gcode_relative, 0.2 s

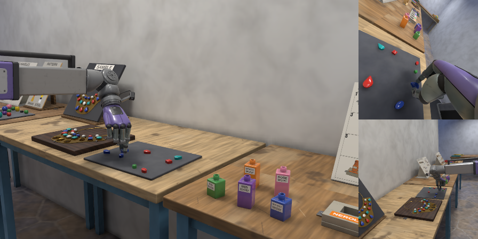R 671 -188 55, 0 0 -100, -50 -87 0, 0, tips 15 37 122, 15 67 123, 7 35 82, -8 30 74, -18 32 67. Base. Camera -114 -868 363, 84 51 -21, 52 -86 0

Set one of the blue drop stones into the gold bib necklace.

G91 G1 X2.5 Y30.3 Z12.3 A0.0 B0.0 C2.8 S0.0
M100 (thumb) -0.1 1.0 -0.1
